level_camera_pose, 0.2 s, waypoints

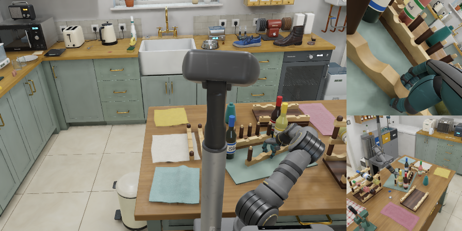R 437 886 1096, 0 100 0, -45 0 89, 21, tips 13 22 105, 20 56 105, 5 56 105. Base. Camera 908, -2 51 86, 100 4 0
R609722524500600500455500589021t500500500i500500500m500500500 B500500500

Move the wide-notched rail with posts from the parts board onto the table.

R609722524500600501455500589004t501514496i499496498m500496499 B501500500
